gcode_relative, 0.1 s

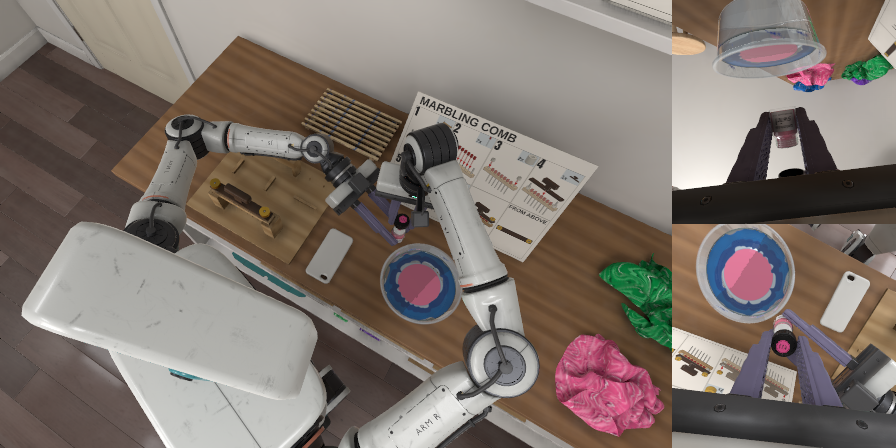R 461 2 253, 0 1 -100, -56 83 0, 30. L 461 0 176, 9 -94 -33, 100 9 0, 30. Base. Camera 145 -154 993, 26 29 -92, 75 -66 0

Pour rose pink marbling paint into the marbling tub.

T1 G91 G1 X-0.1 Y0.0 Z-3.0 A0.0 B0.0 C0.0 S22.7
T2 G91 G1 X0.0 Y0.0 Z0.0 A0.0 B0.0 C0.0 S0.0
